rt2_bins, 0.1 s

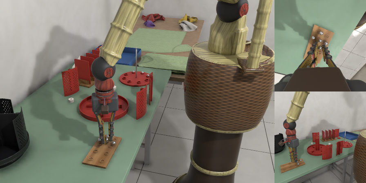R 529 368 57, 0 0 -100, -98 -19 0, 14. Base. Camera 376 1228 699, 4 -89 -46, -100 -5 1

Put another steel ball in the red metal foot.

0 125 109 131 128 128 128 239 128 128 128
